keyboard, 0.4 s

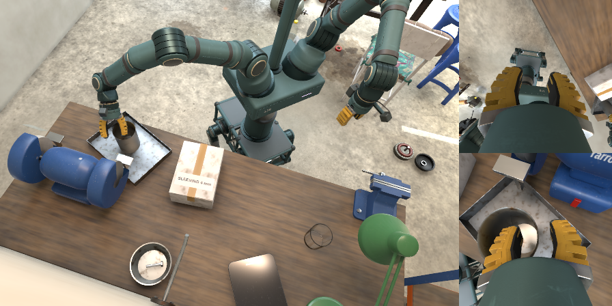R -353 1027 608, 11 74 -66, -97 -5 -23, 45. L 474 794 575, 0 100 0, -88 0 -47, 41. Camera 1124, 8 88 47, 100 -9 0

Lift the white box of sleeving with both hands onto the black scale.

R> r1 x1 L> a2 x7
